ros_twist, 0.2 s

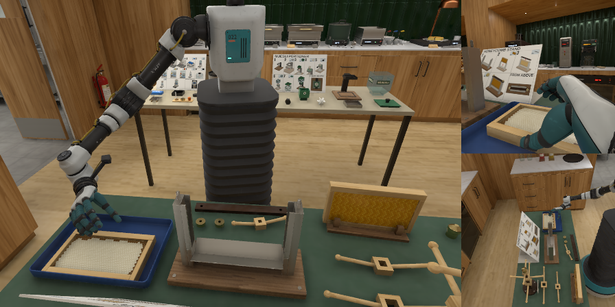R 492 -416 80, 52 66 -54, 80 -17 57, 84, tips 15 -3 124, 21 96 125, 4 97 125, -13 97 122, -27 96 107. Base. Camera 1052 -120 599, -86 7 -50, 9 100 -2

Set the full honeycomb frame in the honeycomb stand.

twist: {linear: {x: 0.003, y: 0.009, z: 0.006}, angular: {x: 0.00, y: 0.00, z: 0.00}}
gripper: {position: 0.076}
thumb: {thumb_x: -0.001, thumb_y: 0.032, thumb_z: 0.000}
index: {index_x: 0.000, index_y: -0.030, index_z: 0.000}
middle: {middle_x: 0.000, middle_y: -0.027, middle_z: 0.000}
ring: {ring_x: 0.000, ring_y: -0.027, ring_z: 0.000}
little: {little_x: 0.003, little_y: -0.038, little_z: 0.015}
cmd_vel: {linear: {x: 0.000, y: 0.000}, angular: {z: 0.00}}
